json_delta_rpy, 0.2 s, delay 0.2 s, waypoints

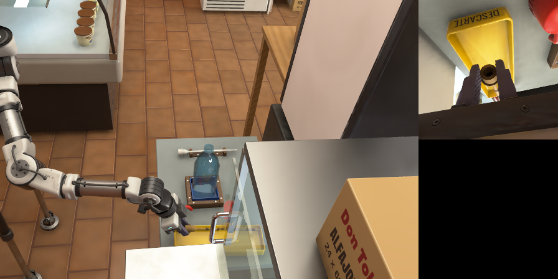R 839 -351 93, 45 2 -89, -4 100 1, 22. Camera 810 -1041 1196, 8 70 -71, 100 -2 8

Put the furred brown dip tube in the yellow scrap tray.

{"arm": {"position": {"x": 0.0, "y": -2.0, "z": -45.2}, "rotation": {"roll": -0.1, "pitch": 0.0, "yaw": 0.1}, "grip": 0.18}}
